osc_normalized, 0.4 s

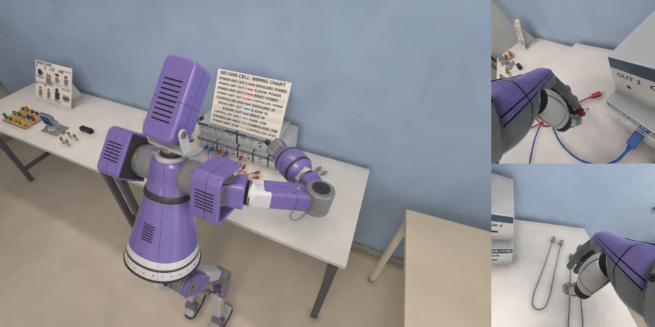R 469 -305 192, 8 6 -100, 78 -62 2, 25, tips 15 26 125, 24 67 125, 7 67 125, -10 40 66. L 543 346 109, 12 -2 -99, -36 -93 -2, 8, tips 15 -34 124, 23 -57 126, 7 -58 125, -10 -43 55. Base. Camera -435 -548 1113, 64 34 -69, 45 -89 -3

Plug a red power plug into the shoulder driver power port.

[0.000, 0.000, 0.000, 0.000, 0.000, 0.000, 0.47, 0.000, 0.000, 0.000, 0.000, 0.000, 0.000, 0.000, 0.000, 0.000, 0.000, 0.000, 0.000, -0.189, -0.194, -0.109, 0.005, -0.011, 0.430, 1.00, 0.000, 0.000, 0.000, 0.000, 0.000, 0.000, 0.000, 0.000, 0.000, 0.000, 0.000, 0.000, 0.000, 0.000, 0.000]
